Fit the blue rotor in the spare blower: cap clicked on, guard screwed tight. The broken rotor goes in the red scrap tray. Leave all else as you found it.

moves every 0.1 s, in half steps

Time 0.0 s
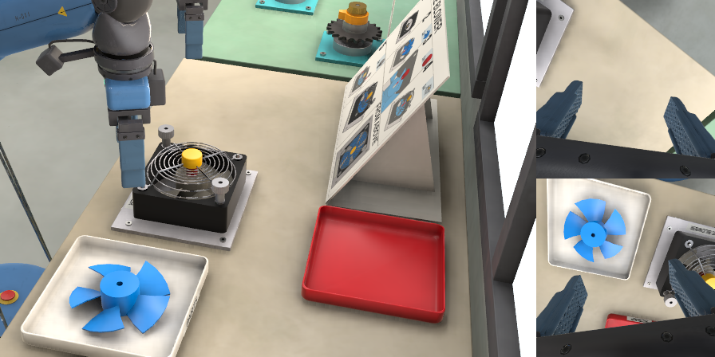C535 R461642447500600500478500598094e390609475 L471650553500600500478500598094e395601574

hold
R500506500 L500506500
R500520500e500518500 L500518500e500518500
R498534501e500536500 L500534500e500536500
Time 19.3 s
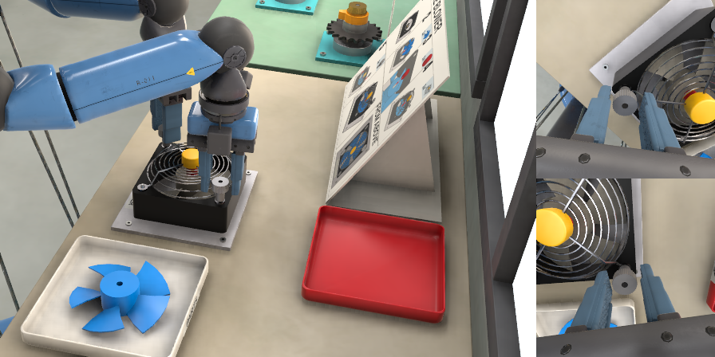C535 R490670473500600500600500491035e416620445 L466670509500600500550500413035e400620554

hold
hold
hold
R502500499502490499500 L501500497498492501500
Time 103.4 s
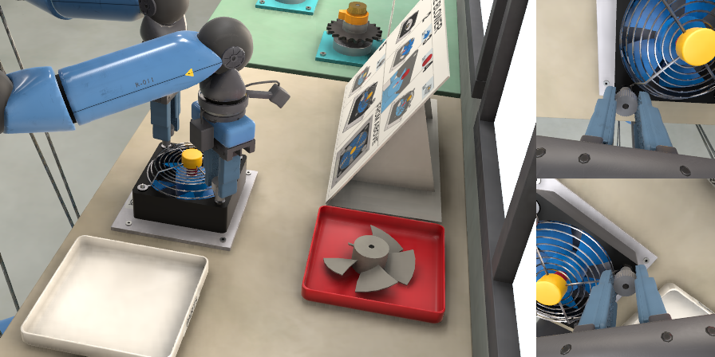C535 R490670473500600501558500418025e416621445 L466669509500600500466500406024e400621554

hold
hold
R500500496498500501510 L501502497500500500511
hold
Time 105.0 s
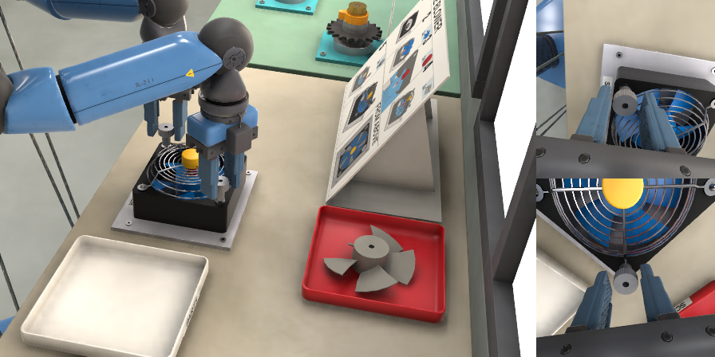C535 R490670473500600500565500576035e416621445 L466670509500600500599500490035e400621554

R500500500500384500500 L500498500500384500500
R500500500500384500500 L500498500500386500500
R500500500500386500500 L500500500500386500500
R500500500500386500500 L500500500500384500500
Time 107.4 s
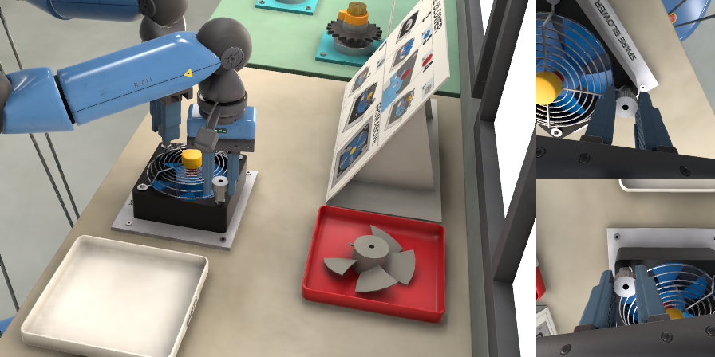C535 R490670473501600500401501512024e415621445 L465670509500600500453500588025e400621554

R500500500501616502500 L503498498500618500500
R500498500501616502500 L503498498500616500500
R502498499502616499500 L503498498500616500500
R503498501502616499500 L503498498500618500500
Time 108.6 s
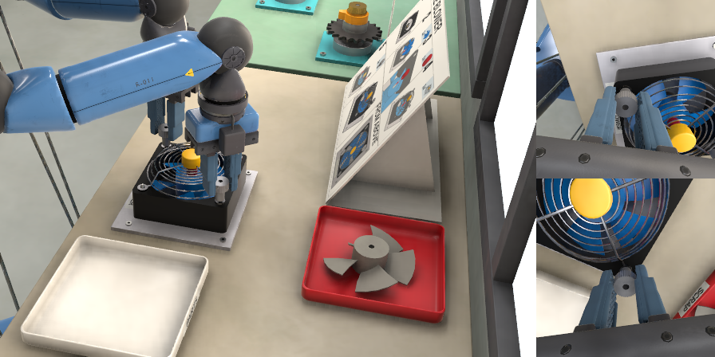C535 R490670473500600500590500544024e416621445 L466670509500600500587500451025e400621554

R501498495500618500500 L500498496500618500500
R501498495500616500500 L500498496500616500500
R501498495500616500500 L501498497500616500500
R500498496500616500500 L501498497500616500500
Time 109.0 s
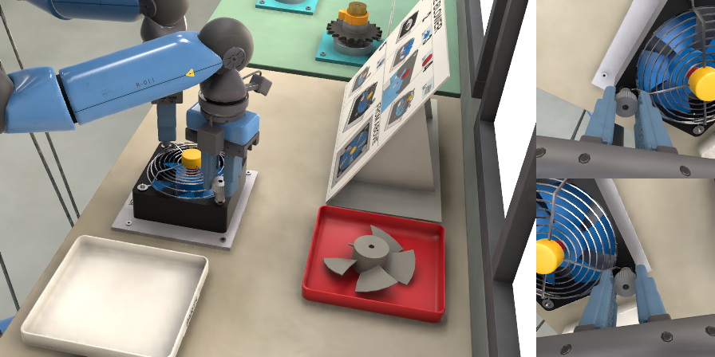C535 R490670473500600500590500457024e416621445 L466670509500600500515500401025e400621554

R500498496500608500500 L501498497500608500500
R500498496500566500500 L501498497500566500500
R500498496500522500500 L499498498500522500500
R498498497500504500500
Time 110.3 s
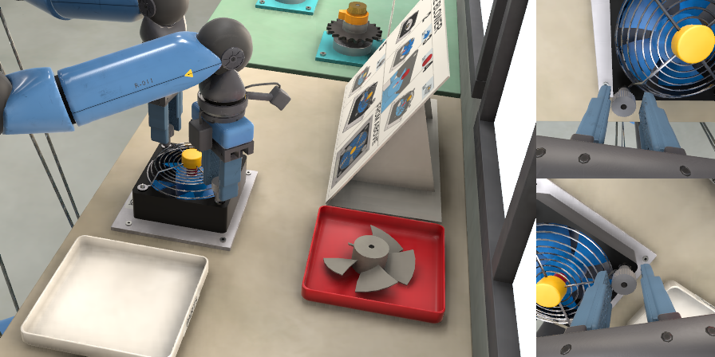C535 R490670473500600500557500418035e415621444 L466670508500600500465500406035e400621554

R500500500500450500500 L501500502500450500500
R500498500500406500500 L500500500500406500500
R500498500500388500500 L499498498500388500500
R500500500500386500500 L499498498500386500500
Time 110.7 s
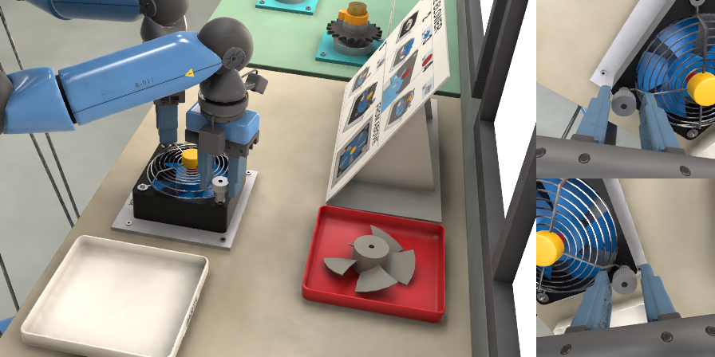C535 R490670473500600500597500474035e415621445 L466670508500600500534500406035e400621554

R500500500500384500500 L500500500500384500500
R500500500499384498500 L500500500500384500500
R500500500499384498500 L500500500500384500500
R500500500500384500500 L498500501500384500500
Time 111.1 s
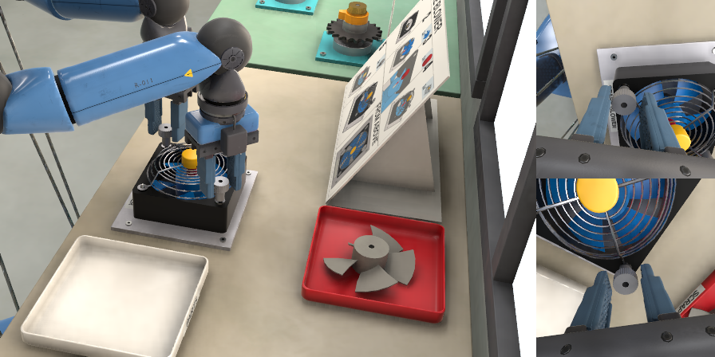C535 R490670473501600500580499560035e415621444 L466670508500600500595500468035e401621554

R500498500500384500500 L498500501500384500500
R500498500498384501500 L500498500500384500500
R500500500498384501500 L500498500500384500500
R500500500500386500500 L500500500500386500500
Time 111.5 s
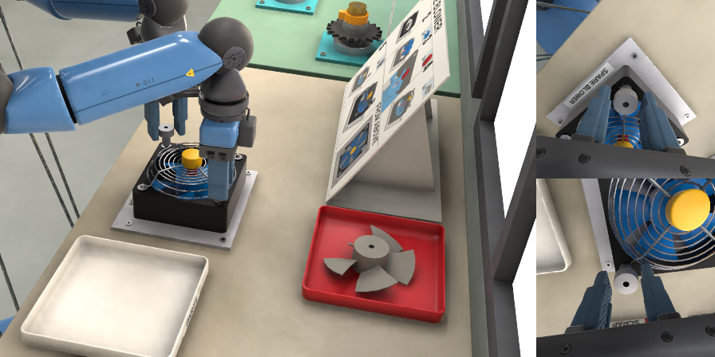C535 R490670473500600500503500600035e416621445 L466670509500600500584500554035e400621554

R499500498500384500500 L500500500500384500500
R499500498500384500500 L500500500500384500500
R498500501500384500500 L500500500500384500500
R498500501500384500500 L500500500500384500500
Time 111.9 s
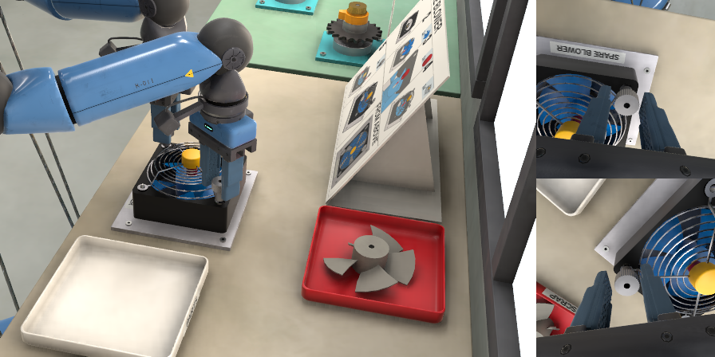C535 R490670473500600500424500565035e415621445 L466670509500600500510500599035e401621554

R500498500500384500500 L500498500499384498500
R500498500499386498500 L500498500499386498500
R500500500499386498500 L500500500500386500500
R500500500500384500500 L500500500498384501500
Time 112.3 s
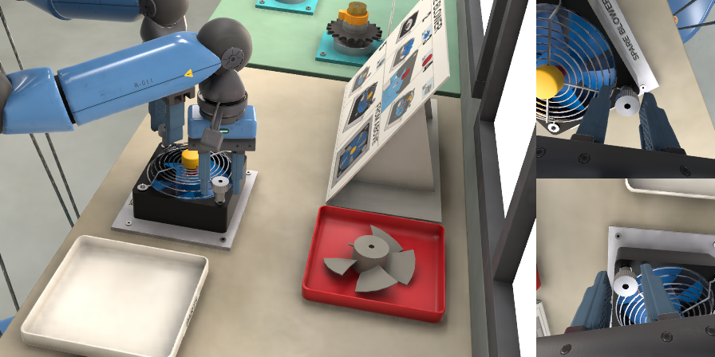C535 R490670473500600500402500481035e415621444 L466670509500600500429500570035e401621554

R500498500500384500500 L500500500500384500500
R500500500500392500465 L500500500500392500465
R500500500500434500500 L500500500500434500500
R500500500499478498500 L498498501500478500500
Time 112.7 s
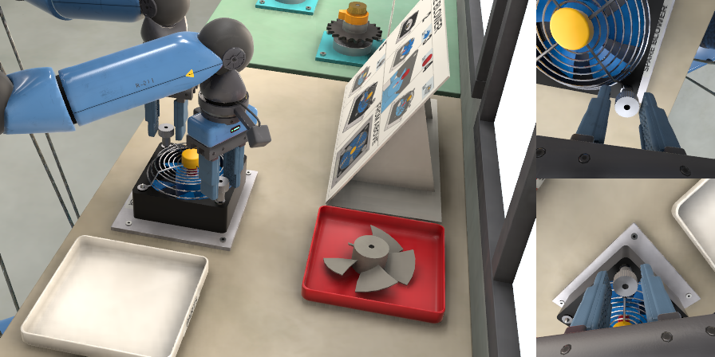C535 R490670473500600500432500427028e416621445 L466670509500600500401500515035e401621554

hold
hold
L502500499
R499500498501510502500 L502500499499508498500
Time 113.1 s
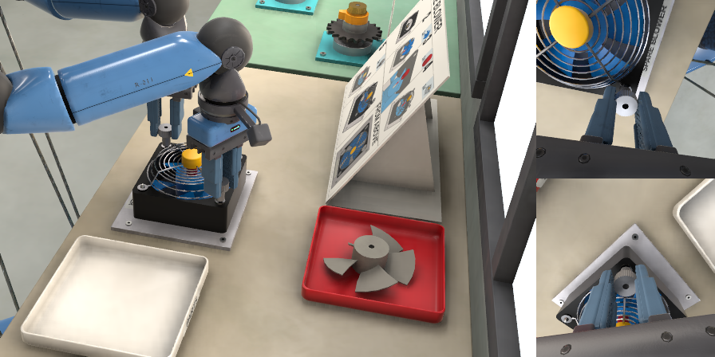C535 R490670473501600500431501427025e415621445 L465670509500600500401500515024e401621554

R499500498501550502500 L502500499499550498500
R497500499500594500500 L502500499500594500500
R500500500500612500500 L502500499500614500500
R500500500501616502500 L502500499499618498500
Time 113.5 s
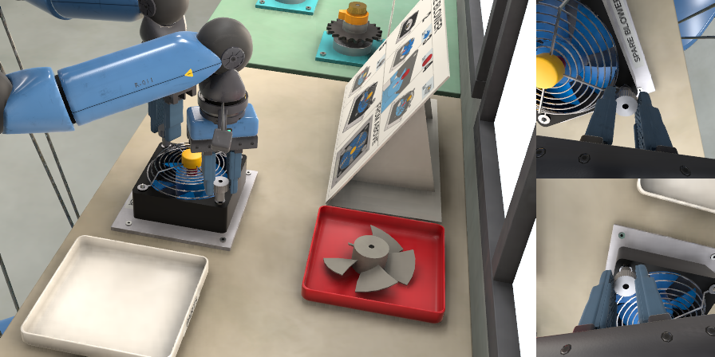C535 R490670473500600500401500489025e415621445 L465670509500600500435500576024e400621554

R500500500500616500500 L502500499500616500500
R500500500500616500500 L503500498500616500500
R500500500500616500500 L503500498500616500500
R502500499500616500500 L503500498500616500500
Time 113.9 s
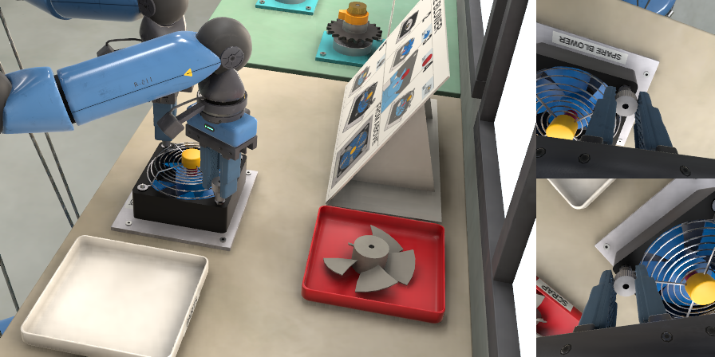C535 R490670473500600500430500571025e415621445 L465670509500600500518500598024e400621554

R502500499502616499500 L503500498500616500500
R502498499502616499500 L502500496500616500500
R503498498500616500500 L502500496500616500500
R503498498500616500500 L502500496500618500500
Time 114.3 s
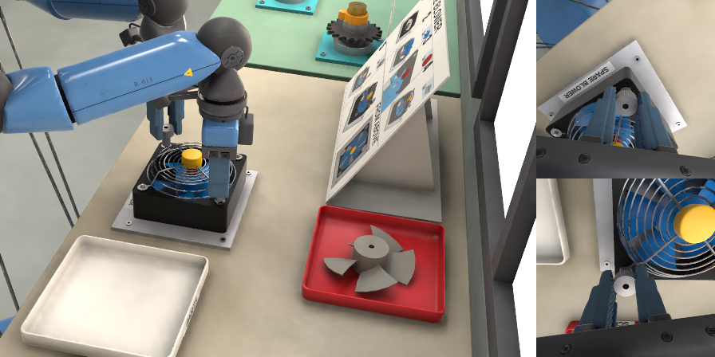C535 R489670473500600500511500599025e415621445 L465670509500600500588500547024e400621554

R503498498502616499500 L502500496500618500500
R503498498502616499500 L502500496500616500500
R502498496500616500500 L502500496500616500500
R502498496500616500500 L501500497500616500500
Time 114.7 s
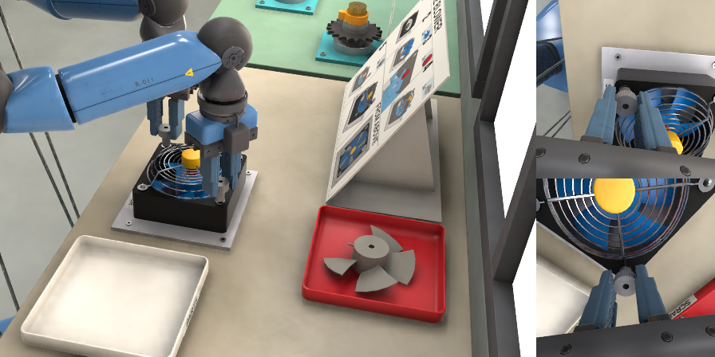C535 R490670473500600500585500553025e415621445 L466670509500600500592500460024e400621554

R502498496500616500500 L501500497500616500500
R501498495500616500500 L501500497500616500500
R501498495500616500500 L501498497500616500500
R501498495500618500500 L501498497500616500500
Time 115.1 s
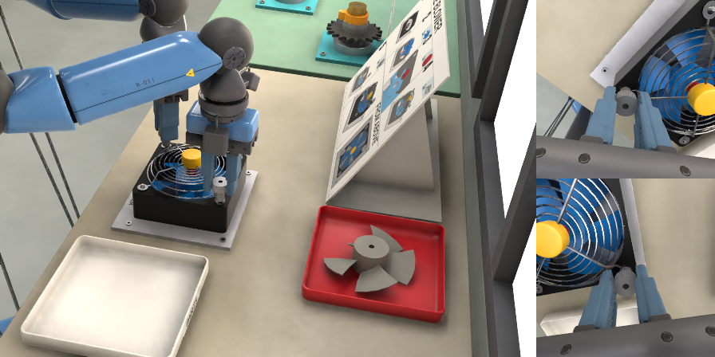C535 R490670473500600500594500467025e416621445 L466670509500600500526500404024e400621554

R501498495500616500500 L501498497500616500500
R500498496500608500500 L501498497500608500500
R500498496500568500500 L501498497500566500500
L501498497500522500500
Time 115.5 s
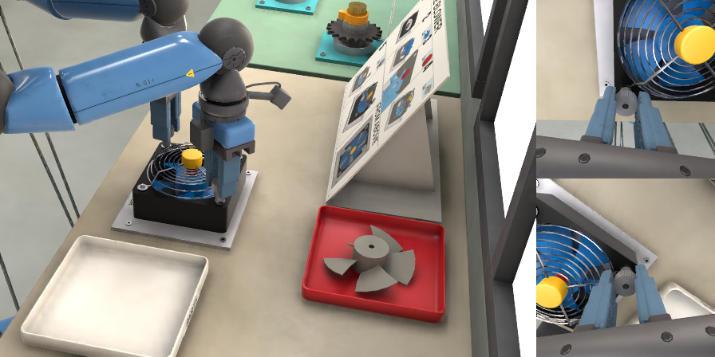C535 R490670473500600501557500418025e416621445 L466670509500600500464500407024e400621554

hold
hold
R498498497500500500510 L501498497500500500511
hold
hold
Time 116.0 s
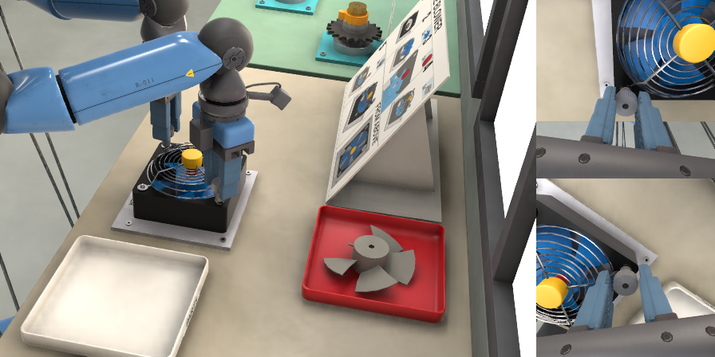C535 R490670473500600500556500417035e415621445 L466670509500600500463500407024e400621554

hold
hold
hold
R500500500500472500500 L499500503500472500500
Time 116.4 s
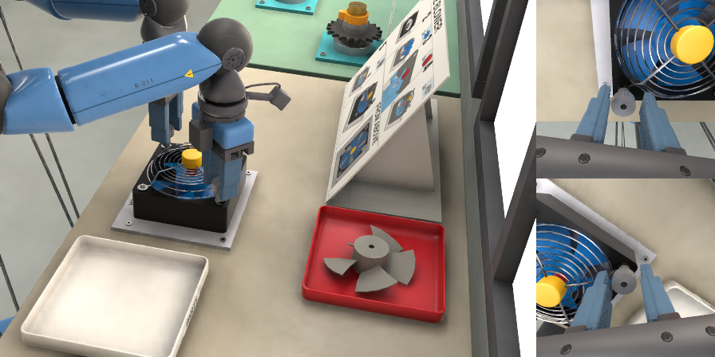C535 R490670473500600501559500419035e415621444 L466669508500600500467500406035e400621554

R500500500500426500500 L499500503500424500500
R500500500499394498500 L500500500500394500500
R500498500499384498500 L499500498500386500500
R500498500498384501500 L499500498500384500500
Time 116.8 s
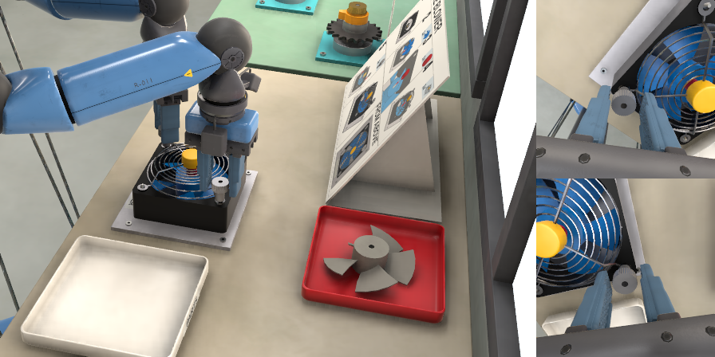C535 R490670473501600500599499486035e415621444 L466670508500600500544500410035e400621554

R500500500498384501500 L500500500500384500500
R500500500500384500500 L500500500500384500500
R500500500500384500500 L498500501500384500500
R500500500500386500500 L498500501500384500500
